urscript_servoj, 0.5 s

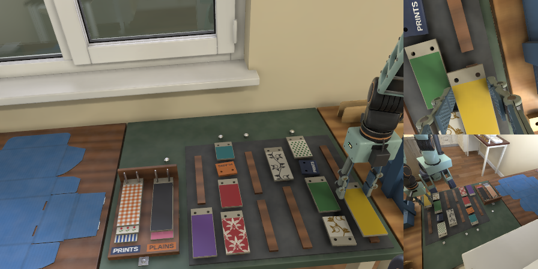R joints 32 28 -6 121 7 32 -23, 357 -251 62, 1 0 -100, -34 -94 -1, 55. Torso joints 302. Camera -15 299 703, 73 -28 -62, -40 -91 -5
servoj([0.5638, 0.4801, -0.1119, 2.1047, 0.1136, 0.5548, -0.4089])
rq_move(154)
set_torso([0.302])

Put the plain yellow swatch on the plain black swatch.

servoj([0.3047, 0.4148, -0.1072, 2.0824, 0.0806, 0.6430, -0.1177])
rq_move(170)
